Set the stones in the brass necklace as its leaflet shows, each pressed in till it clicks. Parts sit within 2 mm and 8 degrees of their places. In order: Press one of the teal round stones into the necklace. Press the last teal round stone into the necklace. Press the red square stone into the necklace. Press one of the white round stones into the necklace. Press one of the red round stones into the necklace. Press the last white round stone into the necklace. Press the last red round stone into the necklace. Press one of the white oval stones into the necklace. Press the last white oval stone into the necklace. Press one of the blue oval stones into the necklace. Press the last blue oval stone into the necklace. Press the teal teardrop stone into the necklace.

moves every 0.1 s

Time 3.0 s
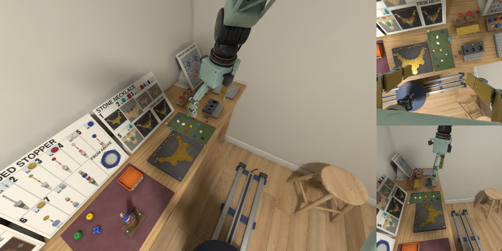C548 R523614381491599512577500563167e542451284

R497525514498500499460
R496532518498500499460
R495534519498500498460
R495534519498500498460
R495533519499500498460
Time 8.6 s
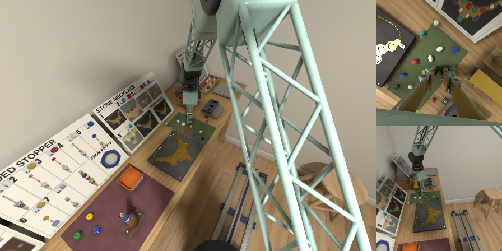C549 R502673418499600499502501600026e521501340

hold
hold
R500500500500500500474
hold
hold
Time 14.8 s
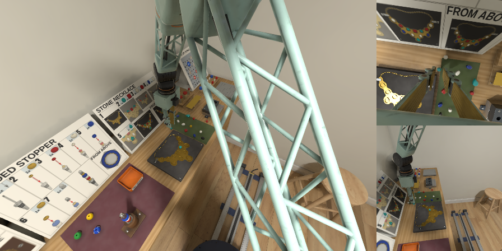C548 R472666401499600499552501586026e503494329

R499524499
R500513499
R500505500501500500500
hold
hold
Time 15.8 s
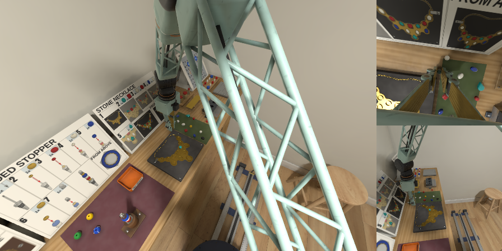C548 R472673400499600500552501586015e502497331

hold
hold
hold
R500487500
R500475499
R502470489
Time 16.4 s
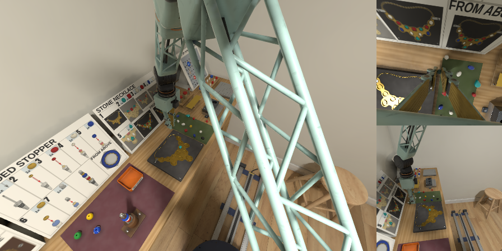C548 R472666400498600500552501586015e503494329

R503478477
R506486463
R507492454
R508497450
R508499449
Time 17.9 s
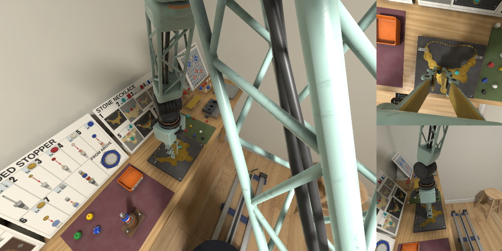C549 R480664348499600499552501586015e503472305

hold
hold
R500505500
R500510500
R500511500
R500508500
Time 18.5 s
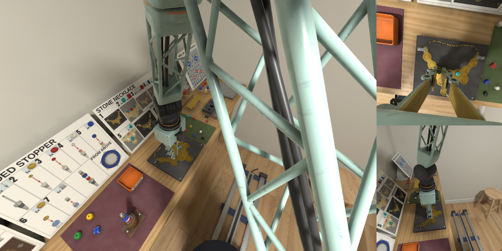C549 R480668348499600499552501586015e502474307

R500506500
R500506500
R500507500
R500508500
hold
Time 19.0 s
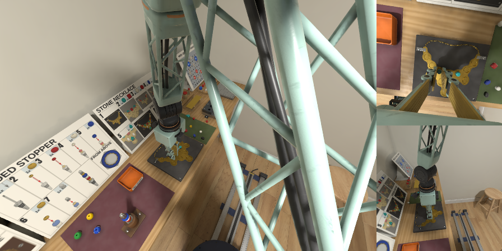C548 R480669348499600500552501586015e502475308

R500509500
hold
hold
R500504500
R500501500500500500510
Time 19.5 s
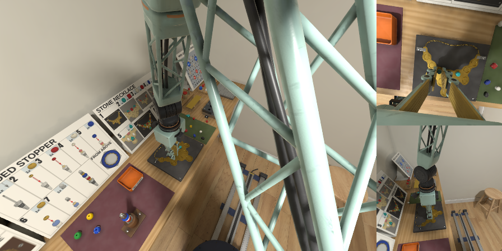C548 R480668348499600500552501586015e502475308

R500500500500500500506
hold
hold
hold
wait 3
R500494500
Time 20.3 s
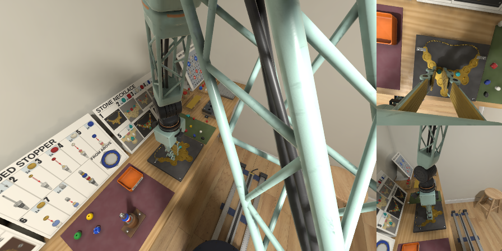C549 R480668348499600500552501586021e502475308

R500489500500500500479
R500491500
hold
R500503500
R500503500
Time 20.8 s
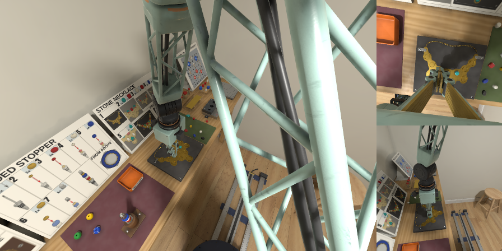C549 R480666348499600500552501586000e503473306

R500505500
R500506500
R500505500
R500507500
R500508500
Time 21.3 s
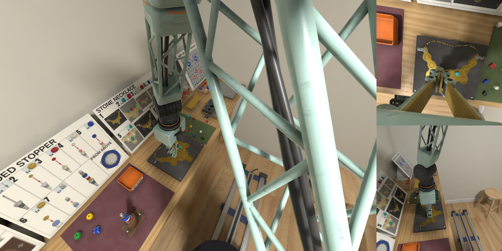C548 R480667348499600500552501586000e502474307

R500509499
hold
hold
R500500500
R501491502499500500522
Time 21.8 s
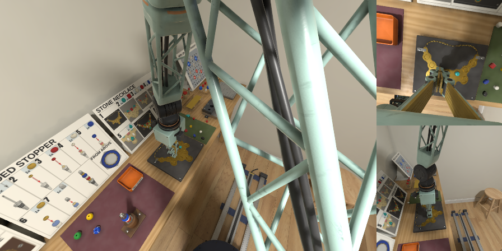C549 R480667348499600500552501586000e502474307

R504486510500504500500
R507486521500508500500
R511493534500512500500
R514496542500515500500
R516499545500517500500
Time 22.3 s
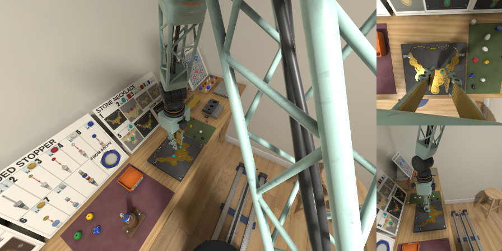C549 R485661363499600499567501574028e508473309

R515500546500517500500
R515501546501517500500
R516500546502517500500
R516501546502517499500
R515503545502517499500
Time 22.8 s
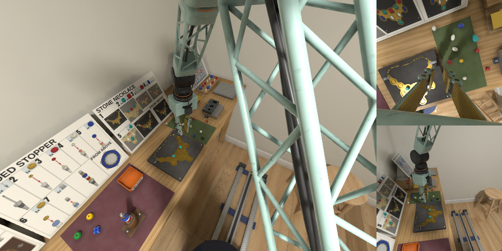C548 R493662387498600499587502550028e515481321

R512508536502514499500
R509510525502509500500
R504508512502504500500
hold
hold
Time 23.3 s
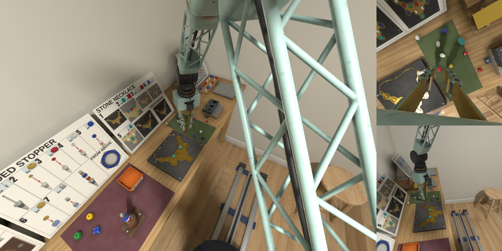C548 R496665396498600500592502540028e518487328

hold
R500511500
R500521500
R499522500
R500513499
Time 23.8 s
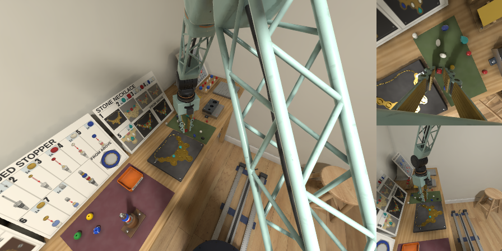C549 R496672396499600500592501540028e516490330

R500504500
hold
hold
R500500500500500500472
hold
hold
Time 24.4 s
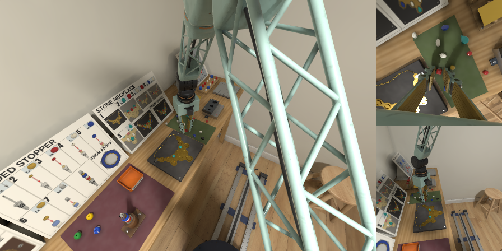C549 R496673396499600500592501540025e516491331

hold
hold
hold
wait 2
R500487500
R499476498500501500500
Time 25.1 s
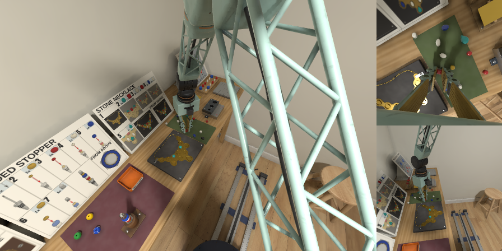C549 R496671396499600500592501540017e517490330

R497472489500508500500
R494480478500515500500
R491487464499523500500
R489492454499529500500
R488497450499532500500
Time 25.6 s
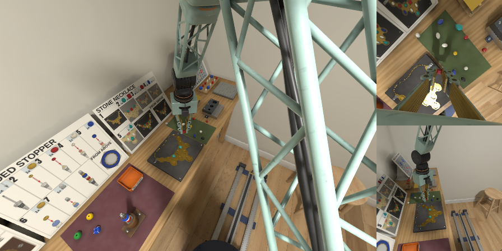C549 R493661382498600502600501509017e515479318

R487499449498532500500
R487501449497532500500
R488503452497531500500
R491507461498525500500
R493510473498518500500
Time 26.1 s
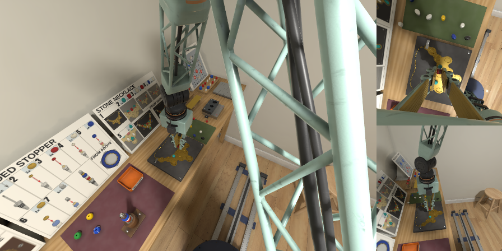C548 R487662358500600503590501456017e508472308

R496508486498509501500
R499503496498503501500
hold
hold
R500505500
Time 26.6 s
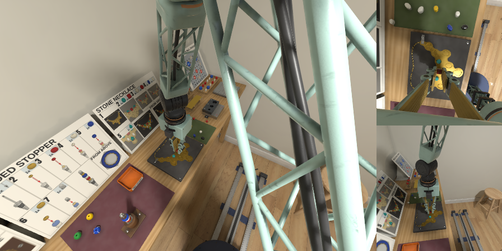C549 R486664354499600501586501449017e507473308

R500509499
R500511500
R500508500
R500506500
R500505500
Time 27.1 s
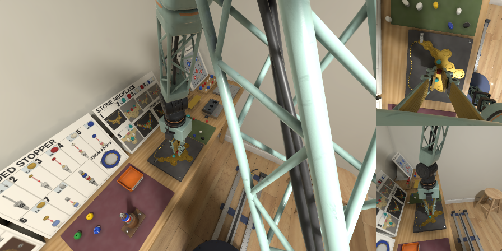C548 R486668354499600501586501449017e506475311

R500507500
R500509500
hold
hold
R500504500
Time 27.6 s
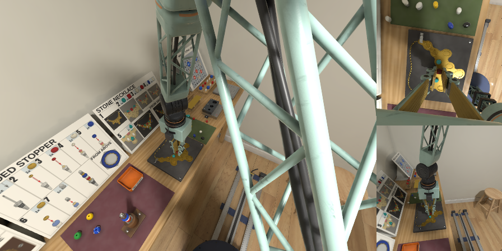C548 R486668354499600501586501449017e506476311

R500501500500500500510
R500500500500500500505
hold
hold
R500499500
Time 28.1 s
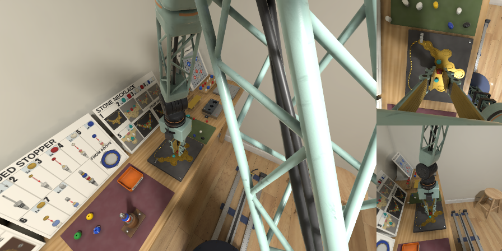C548 R486668354499600501586501449022e506475311

R500493500
R501486501500500500504
R508484508500499500500
R515488517500498500500
R523493528500496500500
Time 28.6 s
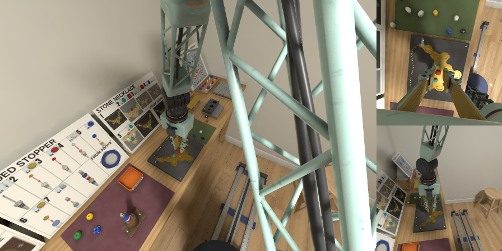C549 R489663357499600501587501450026e510472308

R529496535500496500500
R533499538500495500500
R533500538500495499500
R532500538501495499500
R532501539501496499500
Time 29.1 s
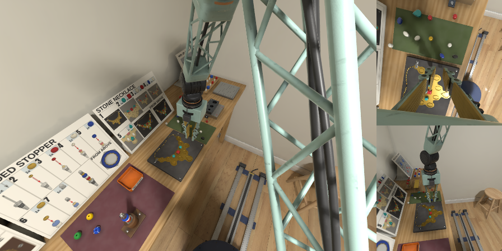C549 R505662376499600500591501458026e522476317

R533501538502496499500
R532503536502496499500
R526507529502496499500
R518510521501497499500
R509509511
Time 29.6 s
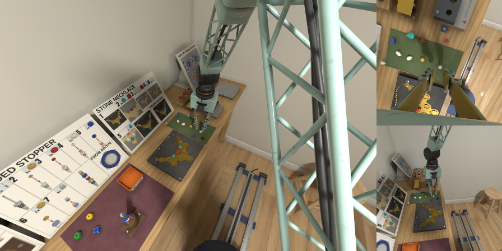C549 R519664393498600500593502464026e532482326

hold
hold
hold
R499511500501500499500
R499521500
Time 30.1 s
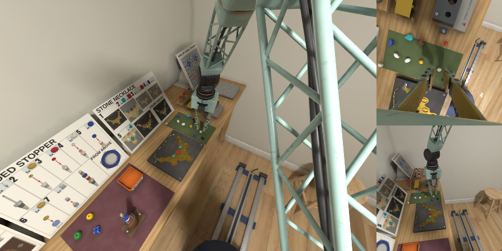C548 R520666394499600501593501464026e531484328

R499522500
R500513499
R500504499
hold
hold
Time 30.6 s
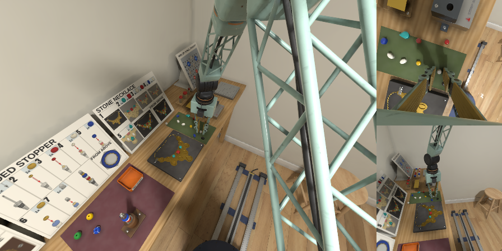C549 R520672393500600501593501464026e530488331

R500500500500500500474
hold
hold
hold
hold
hold
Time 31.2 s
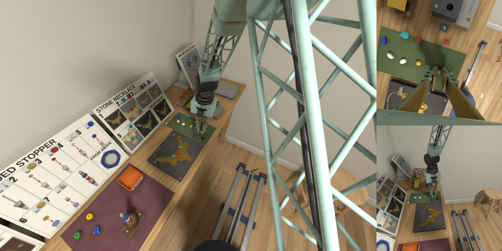C549 R520673393500600501593501464015e530488331

R500487500
R499476499
R491472495
R481479492
R470488487
